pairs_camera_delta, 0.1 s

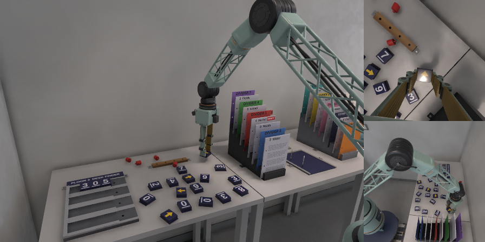R 131 159 1338, -1 95 31, 56 -26 79, 49. Base. Camera 639, 0 -95 -31

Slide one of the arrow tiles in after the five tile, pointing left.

position x=-48 y=+4 z=-26 rotation rx=-0.2 ry=-5.5 rz=-2.5 grip=-9 | base forward=+0 left=+0 turn_left=+0.0
